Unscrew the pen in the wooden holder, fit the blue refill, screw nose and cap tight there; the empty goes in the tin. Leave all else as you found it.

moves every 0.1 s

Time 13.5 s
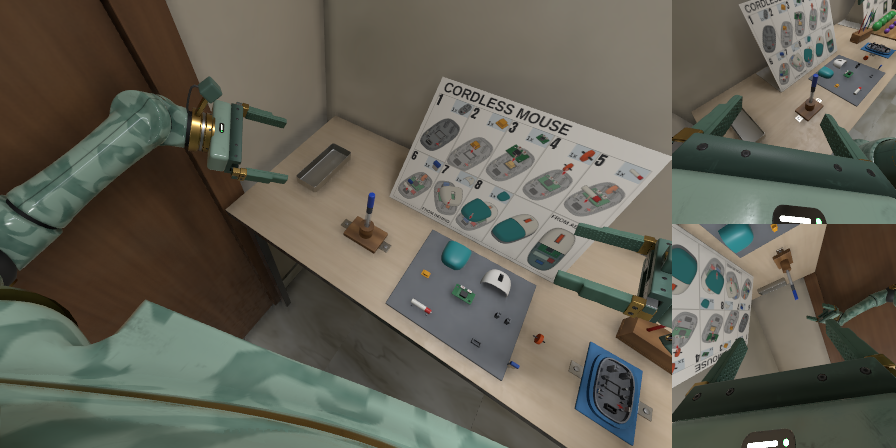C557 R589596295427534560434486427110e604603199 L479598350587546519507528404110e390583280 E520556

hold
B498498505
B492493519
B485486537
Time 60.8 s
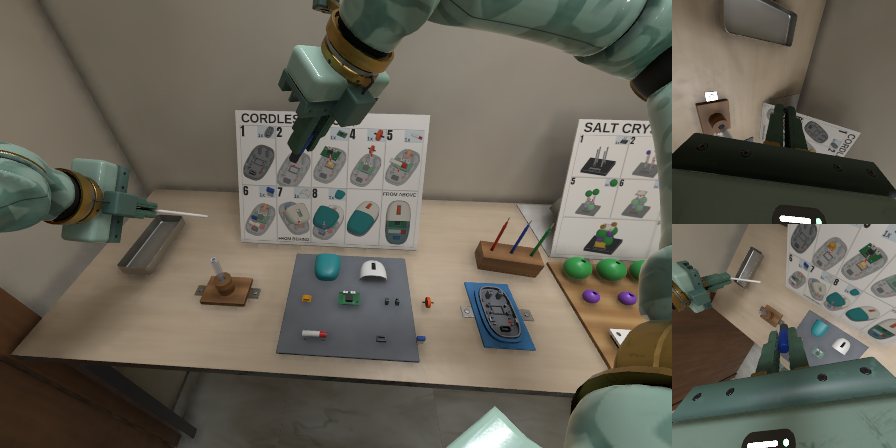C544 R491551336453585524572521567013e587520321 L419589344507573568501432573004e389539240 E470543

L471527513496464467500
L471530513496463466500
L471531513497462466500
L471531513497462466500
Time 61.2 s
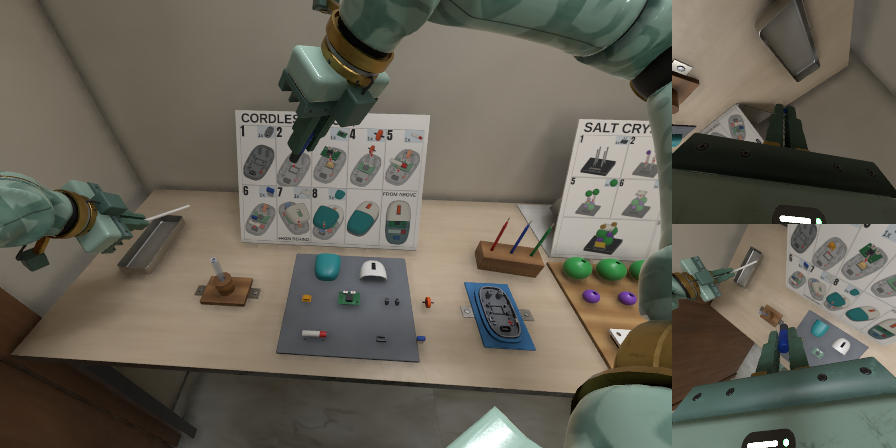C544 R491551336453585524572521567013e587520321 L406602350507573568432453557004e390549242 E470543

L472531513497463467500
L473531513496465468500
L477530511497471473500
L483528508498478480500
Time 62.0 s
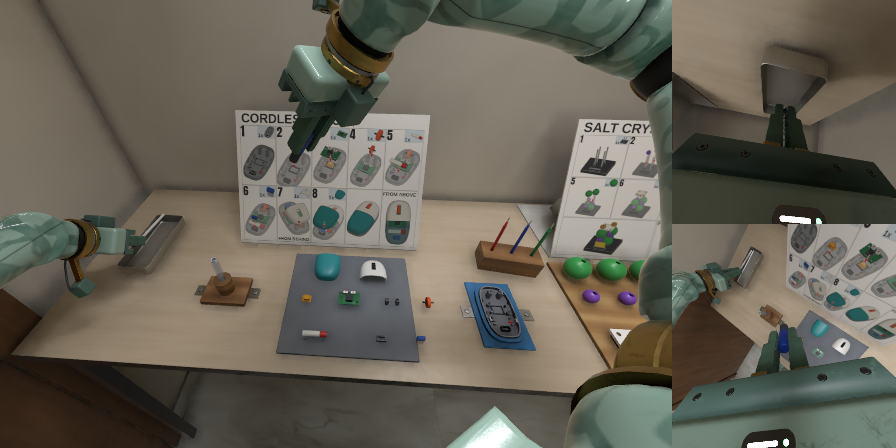C544 R491551336453585524572521567013e587520321 L394621356507574567400500510004e400563249 E470543

hold
L501503499
L501507499
L501513498e503503502
L500515498e504505502
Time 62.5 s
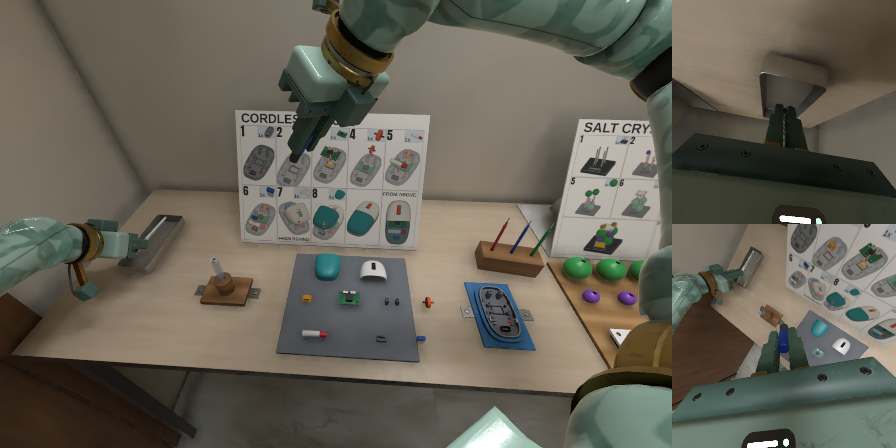C544 R491551336453585524572521567013e587520321 L394624355507574567400500510004e401565249 E470543

L500512499
L501508499500499500500
L501504499
L500502499500500500514
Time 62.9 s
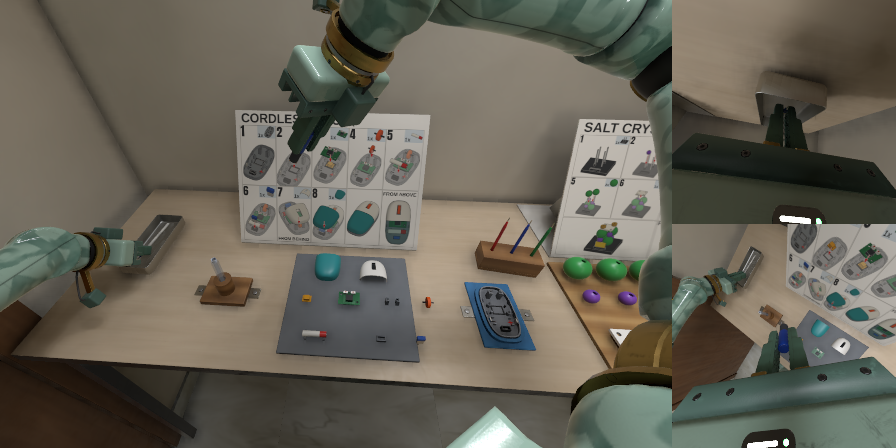C544 R491551336453585524572521567013e587520321 L394628355506574567400500509004e402566250 E470543

hold
hold
hold
hold
hold
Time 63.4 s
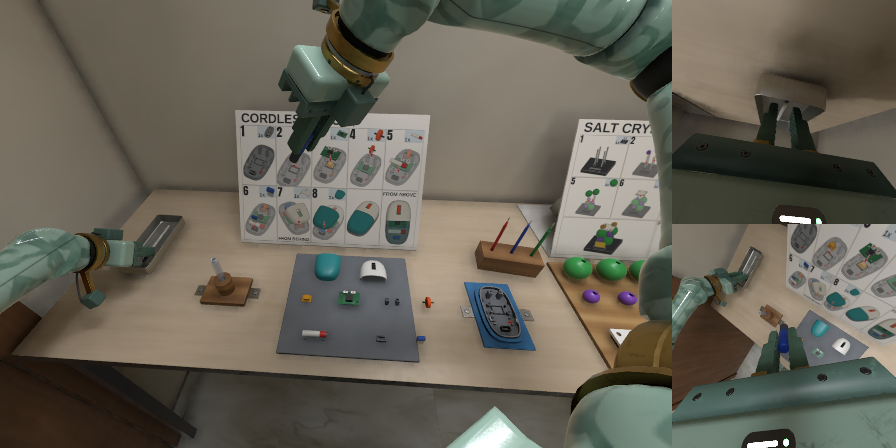C544 R491551336453585524572521567013e587520321 L394628355506574567400500509018e403567250 E470543

L500492498
L500483496
L501470494500501501500
L502460492500503503500
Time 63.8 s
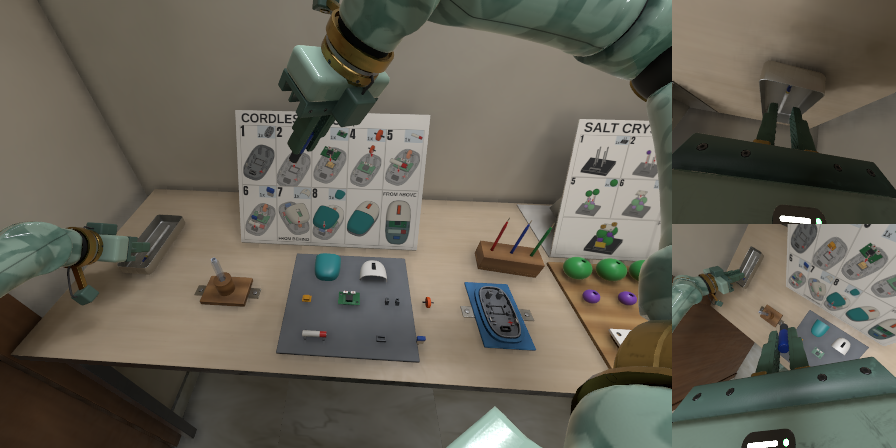C544 R491551336453585524572521567013e587520321 L394622354506574567400499510018e398562247 E470543

L507457490500510508500
L514460489501518514500
L521465489502527521500e487478489
L527470489503534527500e491480492
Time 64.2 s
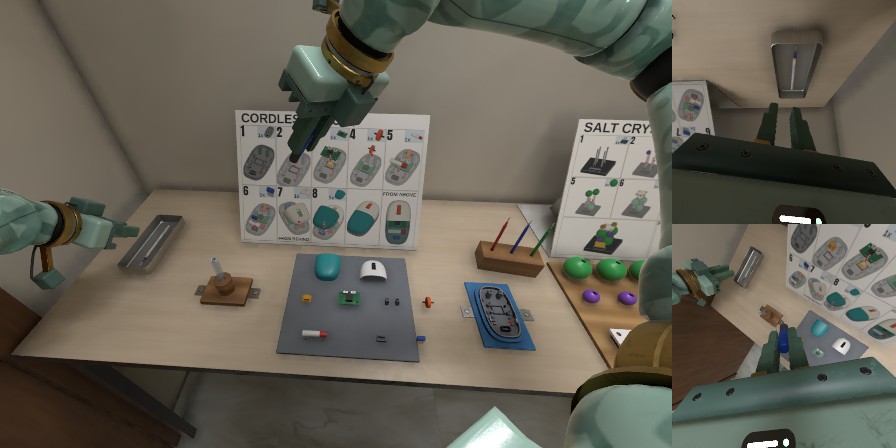C543 R491551336453585524572521567013e587520321 L399605350508574567408480533018e391552242 E470543

L529473489503538530500e494483494
L530474489503539530500e496485496
L529475489503538530500e497485497
L529475489503538530500
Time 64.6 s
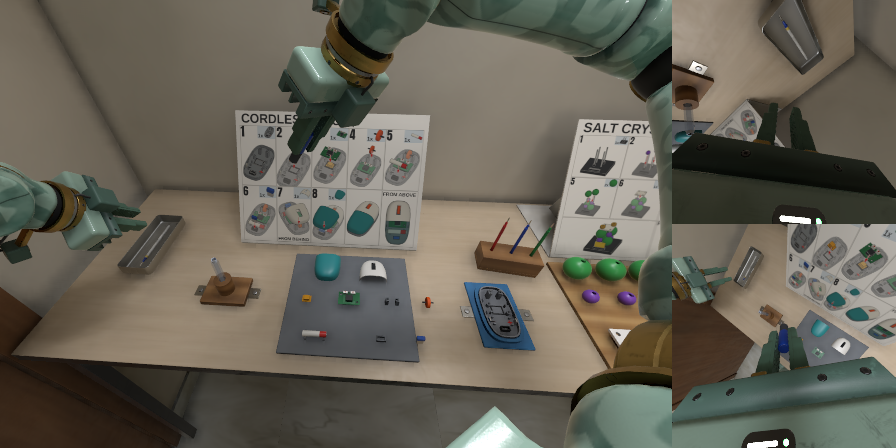C543 R491552336453585524572521567013e587520321 L411594345512575565455446571018e388545239 E470543

L529475488503538530500
L529476488503538530500
L529478488503538530500
L529480489503538530500
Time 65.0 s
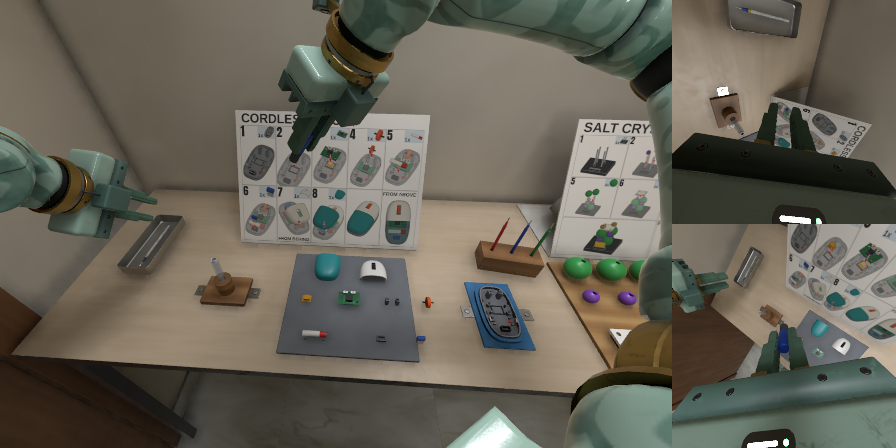C543 R491551336453585524572521567013e587520321 L424584340513578561526438574018e389539240 E470543

L529480489503538530500e506483505
L528481488503537530500e507482506
L527481488503537529500e508484507
L527482489503537529500e508485506
